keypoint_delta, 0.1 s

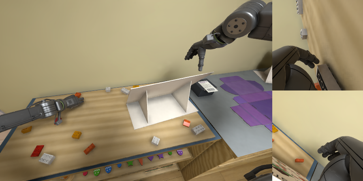R 251 230 428, 0 100 0, -20 0 98, 81, tips 13 -10 103, 18 89 104, 3 90 105, -11 90 102, -24 88 86. L -389 524 446, -40 71 58, -82 0 -58, 77, tips 12 6 105, 20 -84 105, 6 -84 106, -8 -34 55, -18 -33 50. Base. Head -12 43. Camera 565, 0 68 73, 100 0 0

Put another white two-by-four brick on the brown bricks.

R500500500500500499500500499 L496506506496499496503499502t500500500i500500500m500500500r500500500l500500500
